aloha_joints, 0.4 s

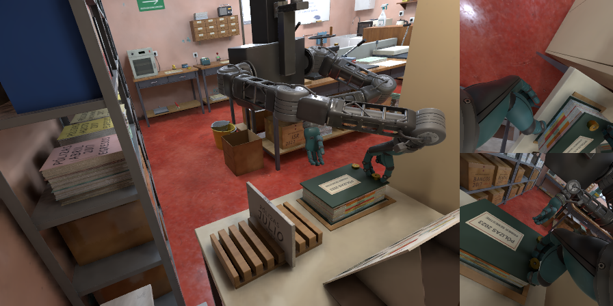R joints 84 3 -95 36 117 -107 -132, 567 -66 86, 0 0 -100, -98 22 0, 33, tips 15 23 124, 24 70 125, 6 71 125, -10 40 66. L joints 64 25 -105 135 17 -82 -99, 342 -54 60, 80 -55 -25, 20 -14 97, 41, tips 15 -19 124, 21 -74 125, 4 -75 125, -13 -75 121. Torso joints 299. Base. Camera 918 -785 569, -78 43 -45, 54 83 -12
[1.122, 0.443, -1.831, 2.351, 0.299, -1.426, -1.725, 0.42, 0.015, -0.019, 0.124, 0.021, -0.074, 0.125, 0.004, -0.075, 0.125, -0.013, -0.075, 0.121, 1.457, 0.060, -1.662, 0.631, 2.048, -1.874, -2.308, 0.34, 0.015, 0.023, 0.124, 0.024, 0.070, 0.125, 0.006, 0.071, 0.125, -0.010, 0.040, 0.066, 0.299, 0.000, 0.000, 0.000]

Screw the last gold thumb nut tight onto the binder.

[1.123, 0.443, -1.830, 2.350, 0.300, -1.425, -1.726, 0.42, 0.015, -0.018, 0.124, 0.021, -0.075, 0.125, 0.004, -0.076, 0.125, -0.012, -0.075, 0.121, 1.456, 0.071, -1.654, 0.642, 2.054, -1.862, -2.277, 0.20, 0.015, 0.031, 0.124, 0.023, 0.063, 0.125, 0.006, 0.064, 0.124, -0.010, 0.040, 0.065, 0.299, 0.000, 0.000, 0.000]
